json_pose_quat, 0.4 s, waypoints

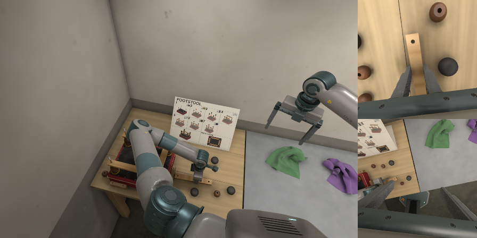R 603 31 516, 0 0 -100, 0 -100 0, 128. L 435 297 15, 0 0 -100, -91 -42 0, 31. Base. Camera -55 121 1176, 54 35 -76, 57 -82 3
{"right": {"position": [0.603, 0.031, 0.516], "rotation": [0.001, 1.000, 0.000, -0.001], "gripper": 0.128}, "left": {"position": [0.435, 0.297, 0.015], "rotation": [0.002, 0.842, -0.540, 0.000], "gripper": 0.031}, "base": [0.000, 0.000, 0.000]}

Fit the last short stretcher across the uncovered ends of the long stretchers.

{"right": {"position": [0.602, 0.031, 0.516]}, "left": {"position": [0.435, 0.298, 0.085], "gripper": 0.000}}
